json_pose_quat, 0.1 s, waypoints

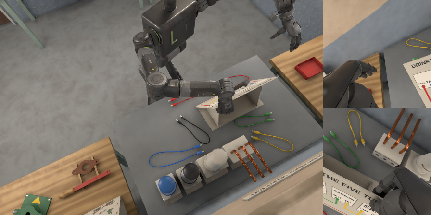R 524 -121 1087, -41 32 -85, 83 -27 -50, 0, tips 15 37 124, 21 50 125, 4 52 124, -13 51 123, -28 52 110. L 535 290 1233, 0 0 -100, -100 0 0, 96, tips 15 12 123, 21 -106 124, 4 -106 125, -13 -107 122, -28 -104 102. Base. Camera 671 -644 2089, -34 25 -91, 69 72 -6
{"right": {"position": [0.524, -0.121, 1.087], "rotation": [0.258, -0.791, -0.548, 0.081], "gripper": 0.000, "thumb": [0.015, 0.037, 0.124], "index": [0.021, 0.050, 0.125], "middle": [0.004, 0.052, 0.124], "ring": [-0.013, 0.051, 0.123], "little": [-0.028, 0.052, 0.110]}, "left": {"position": [0.535, 0.290, 1.233], "rotation": [0.001, 0.707, -0.707, 0.000], "gripper": 0.096, "thumb": [0.015, 0.012, 0.123], "index": [0.021, -0.106, 0.124], "middle": [0.004, -0.106, 0.125], "ring": [-0.013, -0.107, 0.122], "little": [-0.028, -0.104, 0.102]}, "base": [0.000, 0.000, 0.000]}

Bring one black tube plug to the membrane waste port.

{"right": {"position": [0.512, -0.115, 1.086], "rotation": [0.260, -0.803, -0.531, 0.076], "thumb": [0.021, 0.076, 0.101], "index": [0.018, 0.027, 0.112], "middle": [0.005, 0.043, 0.119], "ring": [-0.012, 0.043, 0.119], "little": [-0.028, 0.051, 0.109]}, "left": {"position": [0.536, 0.289, 1.233]}, "base": [-0.001, 0.000, 0.000]}
